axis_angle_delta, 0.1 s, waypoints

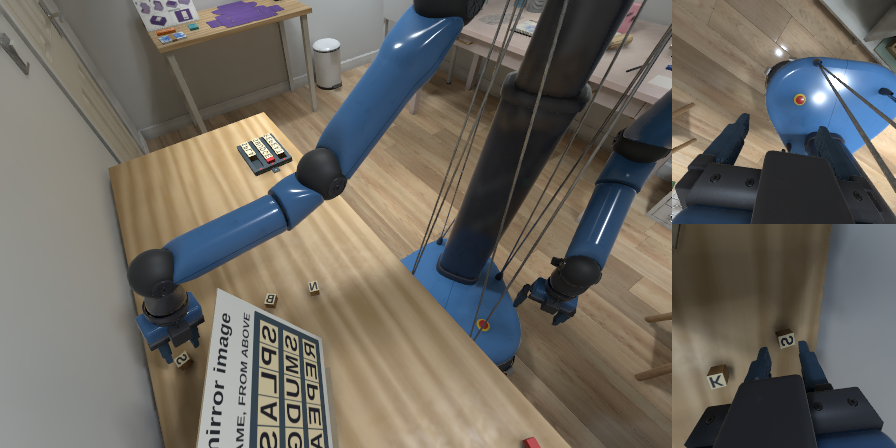R 691 -487 838, 27 -9 -96, 91 -31 29, 41. L 134 211 575, 0 0 -100, -8 -100 0, 94. Base. Camera 703 -89 1448, -54 -33 -77, -46 88 -6

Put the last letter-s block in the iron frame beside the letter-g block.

right position: 0.6 -0.5 -1.7; rotation: -0.16 0.20 -0.97 0.4
left position: 0.0 0.0 0.0; rotation: -0.58 -0.80 0.17 0.6
base: 0.0 0.0 0.0
